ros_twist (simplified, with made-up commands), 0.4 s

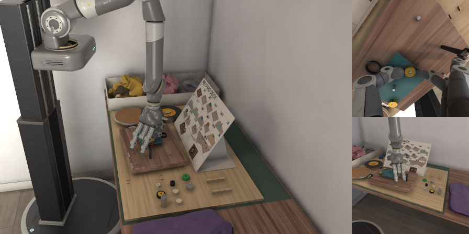R 453 -91 78, -4 -6 -100, -52 -85 8, 27, tips 0 -27 158, 30 108 170, 0 23 159, -30 104 171. Base. Camera 602 -1379 959, -3 87 -50, 100 5 3

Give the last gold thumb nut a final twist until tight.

twist: {linear: {x: 0.000, y: 0.000, z: -0.002}, angular: {x: 0.00, y: 0.00, z: 0.00}}
gripper: {position: 0.006}
thumb: {thumb_x: 0.000, thumb_y: 0.014, thumb_z: -0.012}
index: {index_x: 0.000, index_y: -0.007, index_z: 0.006}
middle: {middle_x: 0.000, middle_y: -0.031, middle_z: -0.017}
ring: {ring_x: 0.000, ring_y: -0.011, ring_z: 0.010}
cmd_vel: {linear: {x: 0.000, y: 0.000}, angular: {z: 0.000}}
